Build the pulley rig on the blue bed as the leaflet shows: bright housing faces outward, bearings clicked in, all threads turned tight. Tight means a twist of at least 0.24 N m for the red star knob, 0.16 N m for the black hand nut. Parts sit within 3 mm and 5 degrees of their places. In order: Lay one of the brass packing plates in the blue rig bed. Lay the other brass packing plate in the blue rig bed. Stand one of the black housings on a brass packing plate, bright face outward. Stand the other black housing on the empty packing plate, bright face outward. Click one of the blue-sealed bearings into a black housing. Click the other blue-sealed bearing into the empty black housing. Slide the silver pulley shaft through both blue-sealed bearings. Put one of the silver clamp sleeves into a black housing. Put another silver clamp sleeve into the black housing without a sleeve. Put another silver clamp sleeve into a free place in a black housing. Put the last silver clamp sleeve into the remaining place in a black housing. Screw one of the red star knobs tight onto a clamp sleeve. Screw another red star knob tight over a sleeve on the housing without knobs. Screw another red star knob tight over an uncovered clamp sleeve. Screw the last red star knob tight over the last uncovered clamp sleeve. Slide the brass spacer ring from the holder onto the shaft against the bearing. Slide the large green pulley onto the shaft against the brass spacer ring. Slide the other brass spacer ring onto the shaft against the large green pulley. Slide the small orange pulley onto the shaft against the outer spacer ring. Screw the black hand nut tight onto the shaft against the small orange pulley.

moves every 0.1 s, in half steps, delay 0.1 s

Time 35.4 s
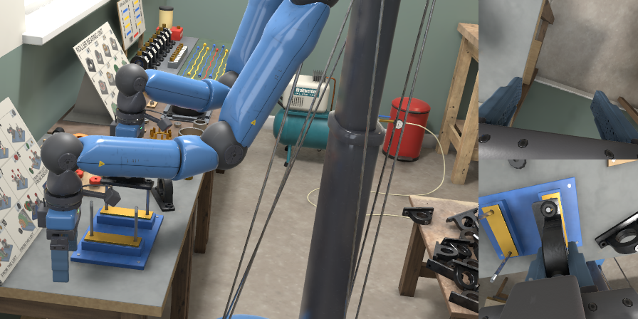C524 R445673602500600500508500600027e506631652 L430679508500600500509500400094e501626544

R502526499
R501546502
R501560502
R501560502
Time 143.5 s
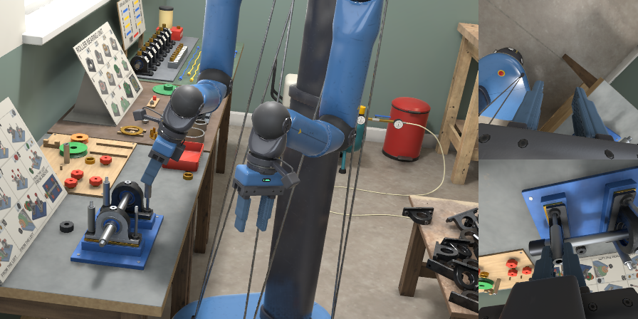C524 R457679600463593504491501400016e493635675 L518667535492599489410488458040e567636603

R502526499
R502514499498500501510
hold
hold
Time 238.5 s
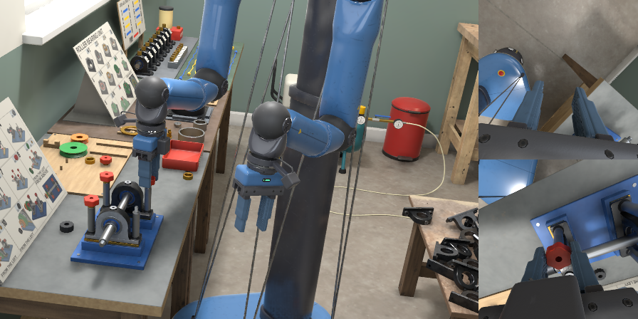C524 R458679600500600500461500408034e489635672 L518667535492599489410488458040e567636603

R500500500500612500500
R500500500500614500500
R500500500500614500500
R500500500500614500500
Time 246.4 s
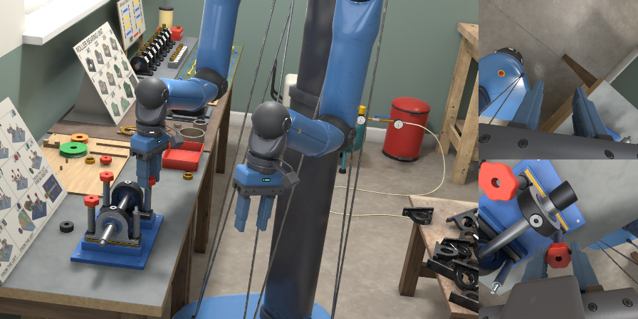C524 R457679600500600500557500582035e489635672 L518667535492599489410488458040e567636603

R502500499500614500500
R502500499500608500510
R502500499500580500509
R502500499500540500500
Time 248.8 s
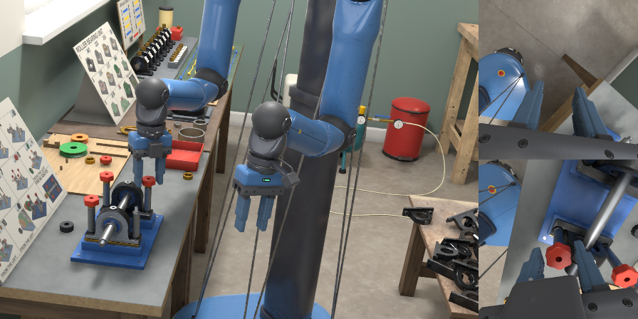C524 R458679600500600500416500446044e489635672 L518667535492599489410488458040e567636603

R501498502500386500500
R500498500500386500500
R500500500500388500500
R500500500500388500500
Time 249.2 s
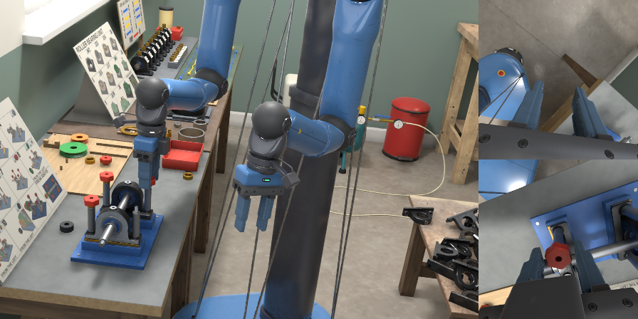C524 R458679600500600500488500401044e489635672 L518667535492599489410488458040e567636603

R501500502500386500500
R500500500500392500487
R500500500500422500500
R500498500500454500500
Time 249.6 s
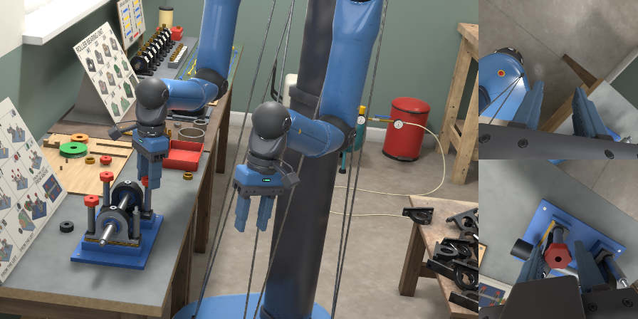C524 R458679600500600500566500425044e489635672 L518667535492599489410488458040e567636603

R500498500500480500500
R500500500
hold
hold
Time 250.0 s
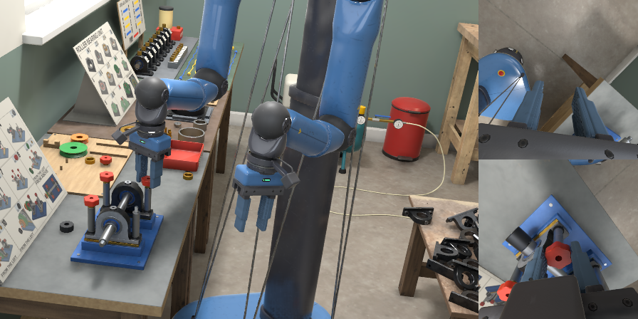C524 R457679600500600500581500441035e489635672 L518667535492599489410488458040e567636603

R502500499500500500495
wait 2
R502500499500548500500
R502500499500596500500
R502500499500612500500
R502500499500614500500
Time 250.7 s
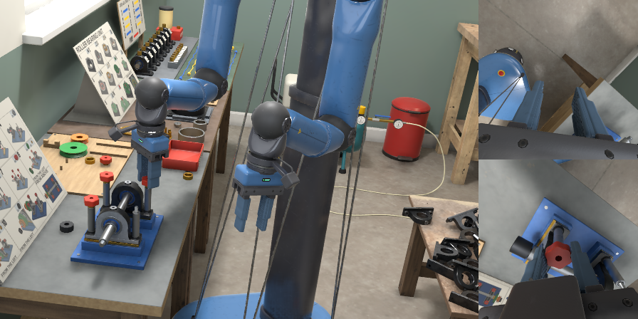C524 R457679600500600500555500416035e489635672 L518667535492599489410488458040e567636603

R502500499500614500500
R502500499498614501500
R502500499498616501500
R502500499500616500500
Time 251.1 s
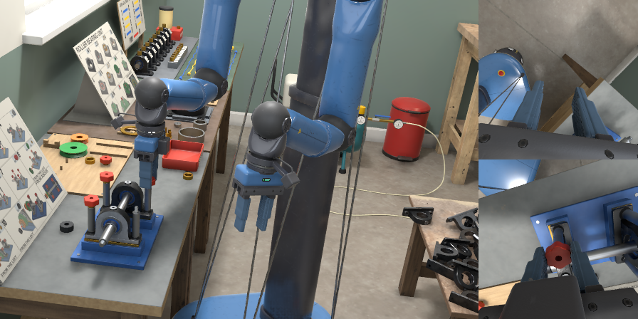C524 R457679600500600500473500404035e489635672 L518667535492599489410488458040e567636603

R502500499500614500500
R502500499498614501500
R502500499498616501500
R502500499500616500500
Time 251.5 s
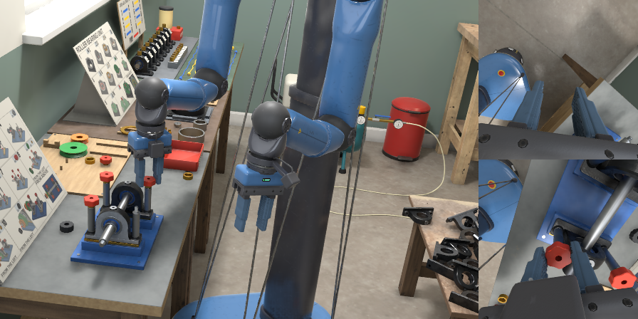C524 R457679600500600500409500459035e489635672 L518667535492599489410488458040e567636603

R502500499500614500500
R502500499498614501500
R502500499498614501500
R502500499500616500500
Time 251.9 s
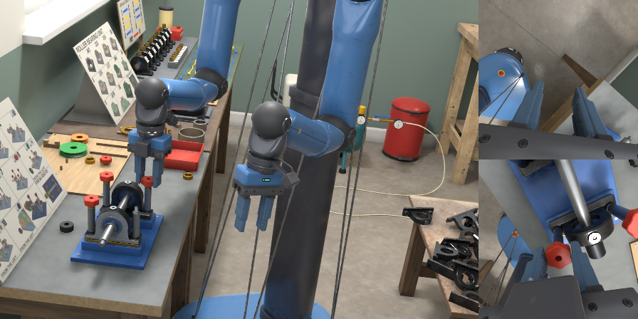C524 R458679600500600500410500543035e489635672 L518667535492599489410488458040e567636603

R502500499500616500500
R502500499500614500500
R502500499500612500500
R502500499500612500500
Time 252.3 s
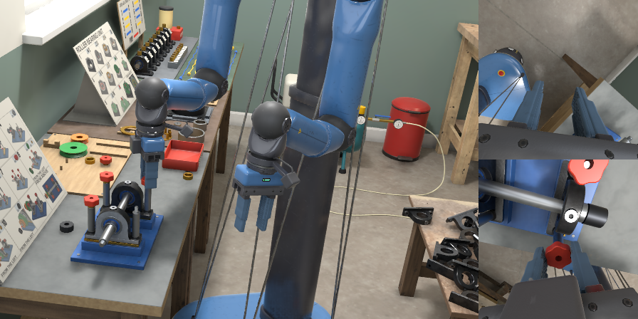C524 R458679600500600500475500597035e489635672 L518667535492599489410488458040e567636603

R500500500500614500500
R500500500500614500500
R500500500500614500500
R500500500500614500500
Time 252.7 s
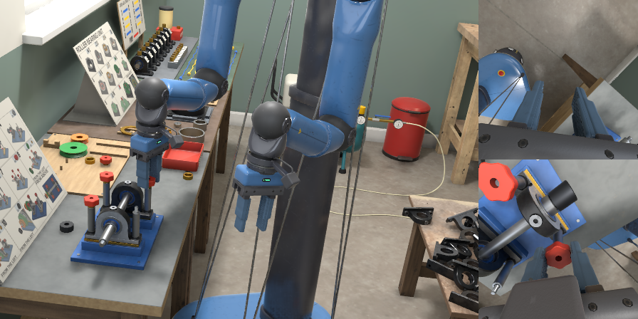C524 R458679600500600500558500582035e489635672 L518667535492599489410488458040e567636603

R502500499500614500500
R502500499500608500510
R502500499500578500509
R500500500500538500500
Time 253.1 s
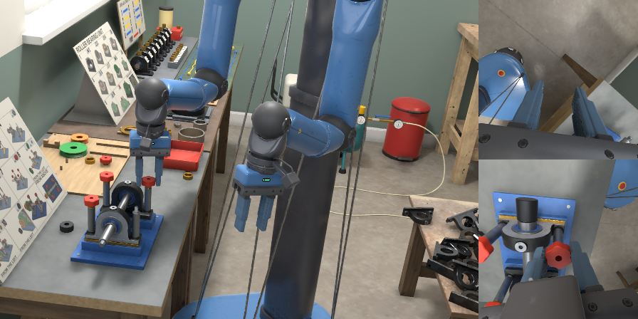C524 R457679600500600500599500510035e489635672 L518667535492599489410488458040e567636603

R500500500500476500500
R500500500500420500500
R500500500500398500500
R500500500500394500500
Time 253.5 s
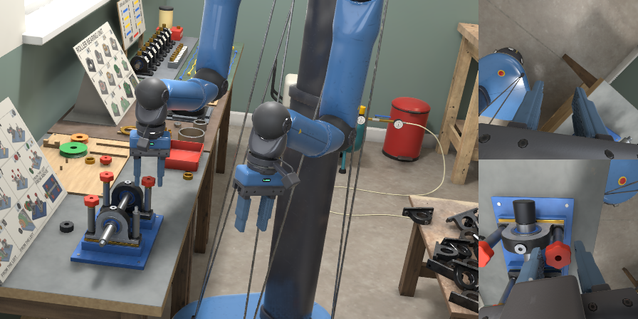C524 R458679600500600500597500523044e489635672 L518667535492599489410488458040e567636603

R501500502500394500500
R501498502500394500500
R500498500500394500500
R500500500500394500500
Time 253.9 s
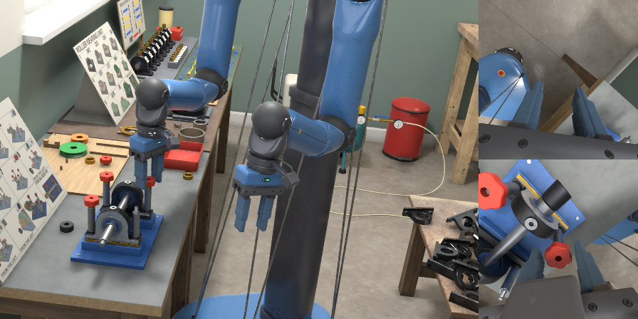C524 R458679600500600500551500586044e489635672 L518667535492599489410488458040e567636603

R500500500500394500500
R500500500500394500500
R500500500500394500500
R500500500500394500500
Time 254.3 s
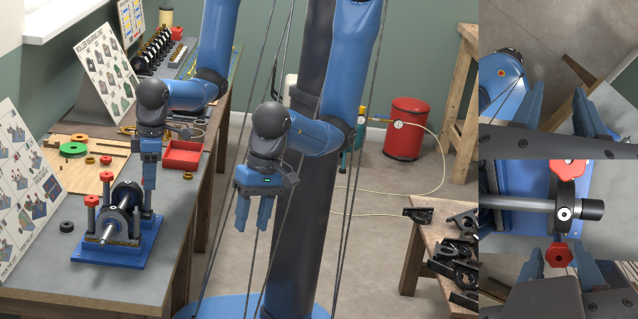C524 R458679600500600500472500596044e489635672 L518667535492599489410488458040e567636603

R500500500500394500500
R500498500500394500500
R500498500500394500500
R500500500500394500500
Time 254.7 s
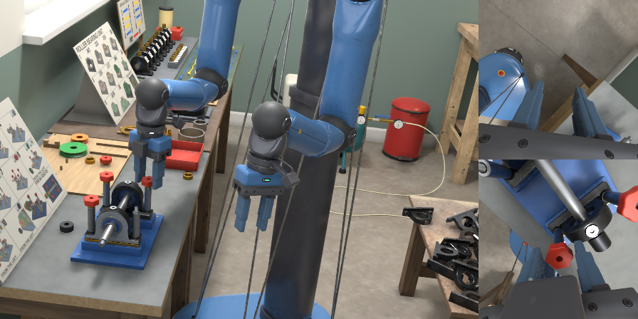C524 R458679600500600500411500546044e489635672 L518667535492599489410488458040e567636603

R500500500501394502500
R500500500501394502500
R501500502500394500500
R501500502500400500460
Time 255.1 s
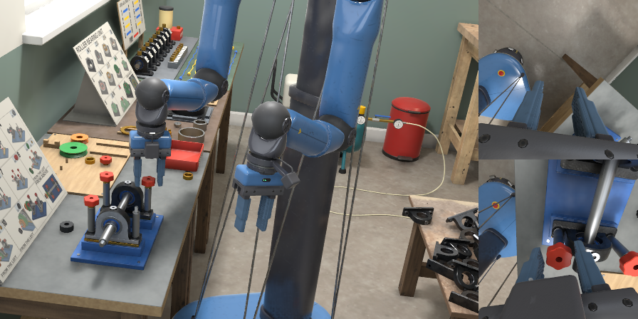C524 R458679600499600500406500467044e489635672 L518667535492599489410488458040e567636603

R500498500500426500460
R500498500500456500460
R500500500500480500464
R500500500500502500500
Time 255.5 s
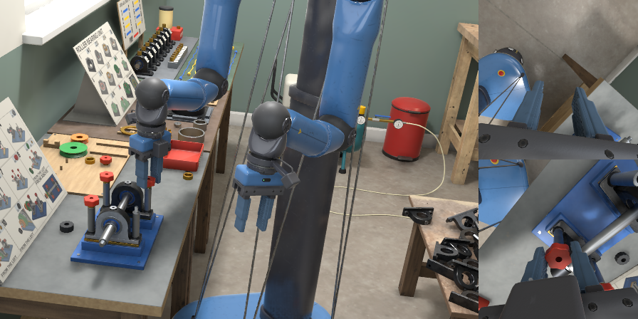C524 R458679600500600500439500421034e489635672 L518667535492599489410488458040e567636603

R500500500500548500500
R500500500500592500500
R500500500500610500500
R500500500500612500500
